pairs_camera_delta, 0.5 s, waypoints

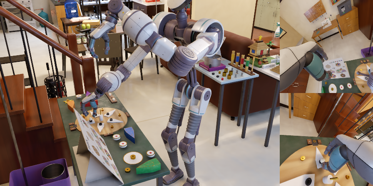R -341 144 1905, 2 91 42, -94 -12 31, 36, tips 22 30 153, 30 85 154, 6 88 155. L -212 -215 1496, 4 90 44, 77 -30 56, 50, tips 22 -23 153, 30 -93 155, 6 -93 154. Camera 1819, -3 -90 -43

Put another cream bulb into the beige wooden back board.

R: position x=+30 y=-59 z=+57 rotation rx=-1.1 ry=-33.6 rz=-16.0 grip=+2 thumb thumb_x=-1 thumb_y=-1 thumb_z=+0 index index_x=+0 index_y=+3 index_z=+1 middle middle_x=+0 middle_y=-1 middle_z=+0 | L: position x=+0 y=+1 z=+0 rotation rx=+0.0 ry=-0.1 rz=+0.0 grip=+1 thumb thumb_x=+0 thumb_y=+1 thumb_z=+1 index index_x=+0 index_y=-1 index_z=+0 middle middle_x=+0 middle_y=+0 middle_z=+1
